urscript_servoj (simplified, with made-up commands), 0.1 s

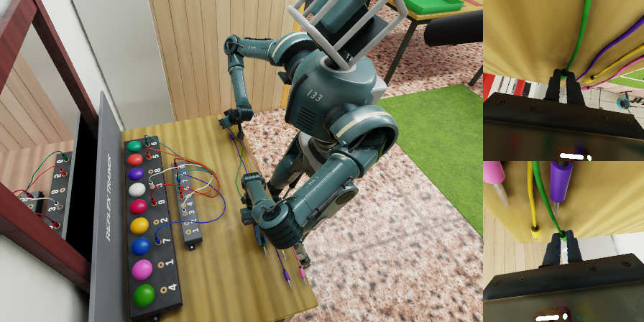R joints 64 61 -121 129 -159 101 -25, 290 -369 30, 29 -63 -72, 91 41 2, 12. L joints 77 27 -126 112 -115 102 6, 308 248 26, 1 70 -72, -100 2 0, 12. Torso joints 441. Base. Camera 511 611 930, -20 -61 -76, -96 29 2
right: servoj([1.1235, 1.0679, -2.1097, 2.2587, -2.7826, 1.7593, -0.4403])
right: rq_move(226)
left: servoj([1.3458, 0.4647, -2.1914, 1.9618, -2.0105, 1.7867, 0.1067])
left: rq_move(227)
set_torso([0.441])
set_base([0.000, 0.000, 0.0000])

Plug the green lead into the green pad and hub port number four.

right: servoj([1.1915, 1.1205, -2.0327, 2.3543, -2.6867, 1.7889, -0.4442])
right: rq_move(255)
left: servoj([1.4242, 0.5455, -2.1462, 2.0575, -1.9820, 1.7843, 0.0997])
left: rq_move(255)
